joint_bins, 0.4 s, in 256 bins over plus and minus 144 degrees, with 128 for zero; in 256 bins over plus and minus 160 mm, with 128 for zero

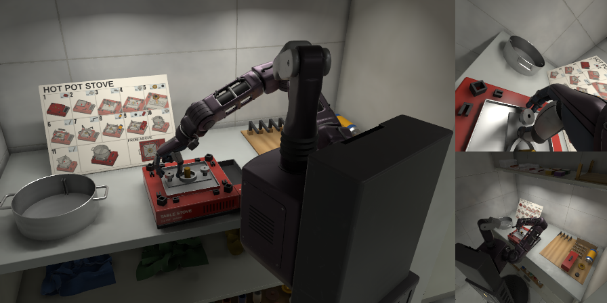R joints 121 24 -119 113 80 -39 54, 470 37 91, 0 -1 -100, 73 69 -1, 34, tips 13 16 105, 20 63 105, 5 63 105, -8 34 56, -18 33 49. Torso joints 538. Base. Camera -339 466 643, 69 -55 -47, -62 -79 1

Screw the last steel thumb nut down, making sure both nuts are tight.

116 131 141 116 157 120 69 107 128 128 128 128 128 128 128 128 128 128 128 128 129 128 129 128 128 128 128
